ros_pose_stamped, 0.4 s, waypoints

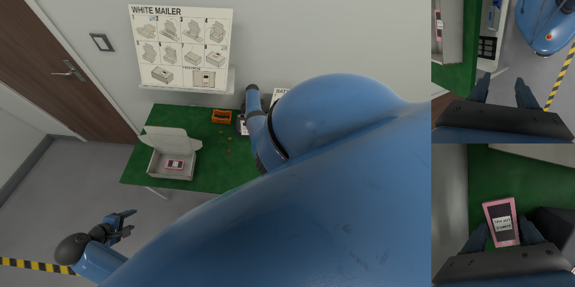R 483 -647 12, 0 0 -100, -91 42 0, 67. L 339 219 97, 19 -35 -92, -66 65 -38, 54. Base. Camera 82 -43 800, 39 -32 -86, -63 -77 0
right_pose: {position: {x: 0.4833, y: -0.6465, z: 0.0120}, orientation: {x: 0.540, y: -0.842, z: 0.000, w: 0.000}}
right_gripper: {position: 0.0673}
left_pose: {position: {x: 0.3395, y: 0.2192, z: 0.0972}, orientation: {x: -0.368, y: 0.908, z: -0.200, w: 0.023}}
left_gripper: {position: 0.0537}
base: {forward: 0.0000, left: 0.0000, turn_left: 0.000}

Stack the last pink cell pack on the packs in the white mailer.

right_pose: {position: {x: 0.4833, y: -0.6466, z: 0.0117}, orientation: {x: 0.540, y: -0.842, z: 0.000, w: 0.000}}
right_gripper: {position: 0.0532}
base: {forward: 0.0000, left: 0.0002, turn_left: 0.000}
